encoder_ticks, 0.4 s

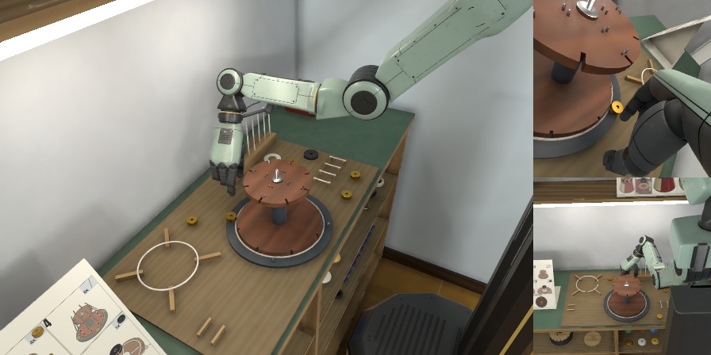R joints -9 34 58 34 -96 -96, 629 192 90, 3 -5 -100, -29 96 -5, 33, tips 19 20 149, 20 92 151, 7 52 89, -13 48 80. Torso joints 799. Base. Camera 105 840 779, 42 -65 -63, -86 -51 -5
1949,2440,2707,2434,957,955,33,19,20,149,20,92,151,7,52,89,-13,48,80,799,0,0,2048

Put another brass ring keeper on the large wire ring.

2062,2351,2837,2461,892,903,33,19,20,149,19,91,150,8,52,89,-13,48,79,799,0,0,2048
